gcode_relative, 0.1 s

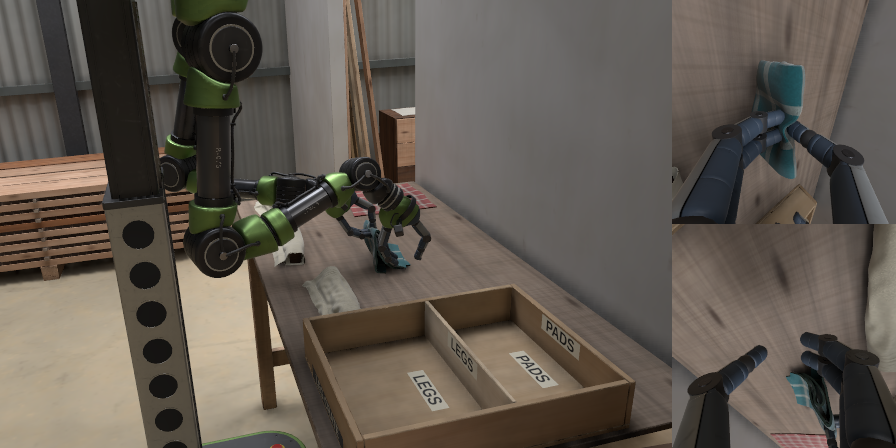R 457 -150 111, 18 13 -98, -95 29 -14, 36, tips 0 -27 145, 12 26 147, -12 26 147. L 439 75 98, 65 -4 -76, 76 -4 65, 3, tips 0 12 144, 12 -8 146, -12 -8 146. Base. Camera -13 -1382 685, 23 91 -35, 97 -26 -4

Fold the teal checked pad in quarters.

T1 G91 G1 X0.0 Y0.0 Z0.0 A0.0 B0.0 C0.0 S36.5
T2 G91 G1 X-6.7 Y0.2 Z-8.2 A0.0 B-0.7 C0.0 S0.0
